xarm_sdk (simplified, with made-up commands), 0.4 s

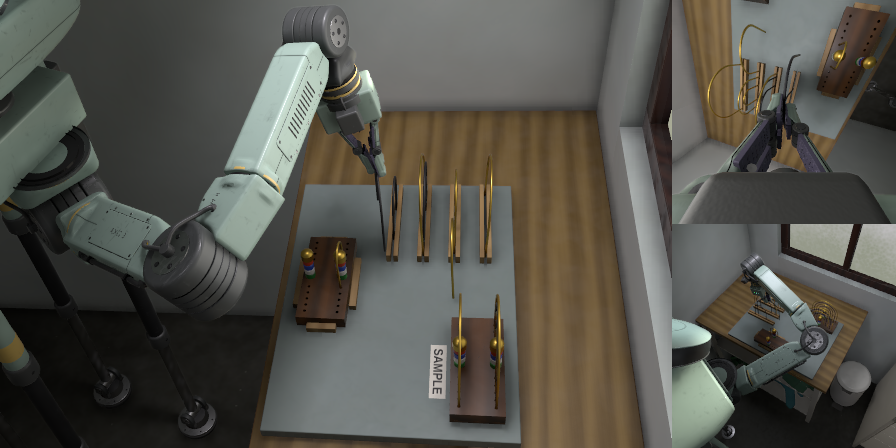R 607 262 229, 23 9 -97, -84 -49 -25, 2. Base. Camera 1046 -574 1126, -36 57 -74, 90 43 -10
arm.set_servo_cartesian([607.3, 262.0, 229.0, -165.8, -2.2, -60.3])
arm.set_gripper_position(16)
base.move(0.0, 0.0, 0.0)

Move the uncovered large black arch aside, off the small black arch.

arm.set_servo_cartesian([633.1, 223.6, 194.4, -166.1, -0.3, -68.2])
arm.set_gripper_position(0)
base.move(0.0, 0.1, 0.0)
